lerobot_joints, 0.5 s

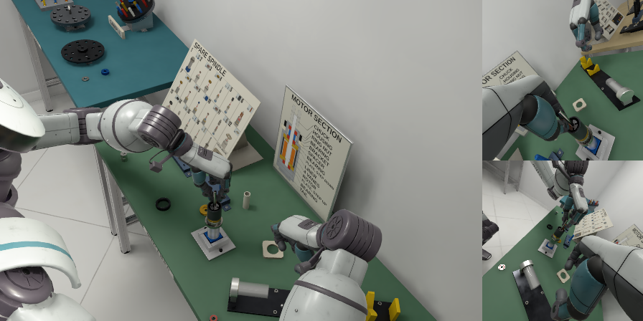R joints 75 55 -28 107 101 -92 -46, 640 -286 218, 0 1 -100, 4 100 1, 27, tips 24 25 133, 25 91 135, 9 54 93. L joints 77 34 -47 133 42 -89 37, 599 -11 193, 10 -8 -99, -81 57 -12, 0, tips 21 -49 152, 25 -67 154, 9 -56 79. Torso joints 392. Base. Camera 162 -707 1143, 42 57 -70, 84 -54 7
{"right_j1.pos": 75.1, "right_j2.pos": 55.2, "right_j3.pos": -27.8, "right_j4.pos": 106.7, "right_j5.pos": 100.7, "right_j6.pos": -92.5, "right_j7.pos": -46.5, "right_grip.pos": 23, "right_thumb_x.pos": 24.0, "right_thumb_y.pos": 25.3, "right_thumb_z.pos": 132.9, "right_index_x.pos": 24.6, "right_index_y.pos": 91.4, "right_index_z.pos": 134.7, "right_middle_x.pos": 8.7, "right_middle_y.pos": 54.3, "right_middle_z.pos": 92.5, "left_j1.pos": 77.1, "left_j2.pos": 33.7, "left_j3.pos": -47.1, "left_j4.pos": 133.0, "left_j5.pos": 42.0, "left_j6.pos": -88.5, "left_j7.pos": 36.7, "left_grip.pos": 0, "left_thumb_x.pos": 21.1, "left_thumb_y.pos": -48.9, "left_thumb_z.pos": 152.4, "left_index_x.pos": 24.8, "left_index_y.pos": -67.1, "left_index_z.pos": 154.3, "left_middle_x.pos": 8.6, "left_middle_y.pos": -56.1, "left_middle_z.pos": 79.0, "t1.pos": 392.1, "forward.pos": 0.0, "left.pos": 0.0, "turn_left.pos": 0.0}

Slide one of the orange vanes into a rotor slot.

{"right_j1.pos": 75.1, "right_j2.pos": 55.2, "right_j3.pos": -27.8, "right_j4.pos": 106.7, "right_j5.pos": 100.7, "right_j6.pos": -92.5, "right_j7.pos": -46.5, "right_grip.pos": 23, "right_thumb_x.pos": 24.0, "right_thumb_y.pos": 25.3, "right_thumb_z.pos": 132.8, "right_index_x.pos": 24.5, "right_index_y.pos": 91.4, "right_index_z.pos": 134.7, "right_middle_x.pos": 8.7, "right_middle_y.pos": 54.3, "right_middle_z.pos": 92.7, "left_j1.pos": 76.4, "left_j2.pos": 33.9, "left_j3.pos": -47.4, "left_j4.pos": 133.0, "left_j5.pos": 41.3, "left_j6.pos": -87.9, "left_j7.pos": 36.5, "left_grip.pos": 0, "left_thumb_x.pos": 22.1, "left_thumb_y.pos": -56.9, "left_thumb_z.pos": 149.7, "left_index_x.pos": 25.8, "left_index_y.pos": -59.5, "left_index_z.pos": 151.6, "left_middle_x.pos": 8.6, "left_middle_y.pos": -56.2, "left_middle_z.pos": 79.0, "t1.pos": 392.1, "forward.pos": 0.0, "left.pos": 0.2, "turn_left.pos": 0.0}
